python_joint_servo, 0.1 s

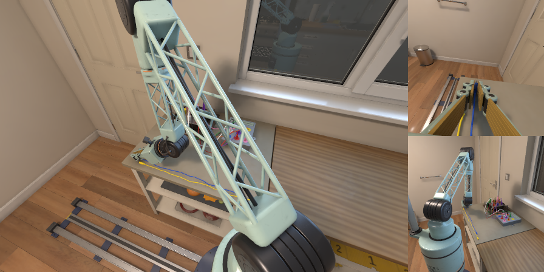R joints 0 55 138 149 66 -8, 746 162 827, 66 47 -58, 58 -81 0, 10. Torso joints 128. Base. Camera 48 166 1560, 60 -38 -71, -54 -84 0
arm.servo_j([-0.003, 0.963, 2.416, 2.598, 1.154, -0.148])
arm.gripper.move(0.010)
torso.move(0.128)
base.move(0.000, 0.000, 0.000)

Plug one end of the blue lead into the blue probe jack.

arm.servo_j([-0.010, 0.924, 2.418, 2.600, 1.097, -0.130])
arm.gripper.move(0.000)
